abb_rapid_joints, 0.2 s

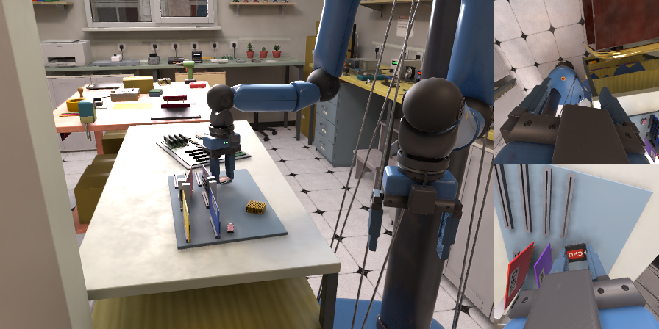R joints 0 2 92 0 -94 78, 452 -214 42, 0 0 -100, -98 -20 0, 37. L joints 29 -6 118 0 -111 25, 354 365 134, 1 1 -100, 81 -59 1, 94. Torso joints 824. Base. Camera 797 744 477, -37 -85 -37, -92 40 0
T_ROB_R: MoveAbsJ [-0.1,2.4,92.1,0.2,-94.4,78.3], vmax, fine, tool0;
T_ROB_R: g_MoveTo 36.7;
T_ROB_L: MoveAbsJ [28.6,-5.9,117.7,0.0,-110.9,25.4], vmax, fine, tool0;
T_ROB_L: g_MoveTo 94.0;
Set_torso [824.3];
Set_base [0.0,0.0,0.0];

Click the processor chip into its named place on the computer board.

T_ROB_R: MoveAbsJ [2.5,1.0,95.7,0.2,-96.6,81.9], vmax, fine, tool0;
T_ROB_R: g_MoveTo 0.6;
T_ROB_L: MoveAbsJ [28.5,-5.9,117.8,0.0,-110.9,25.4], vmax, fine, tool0;
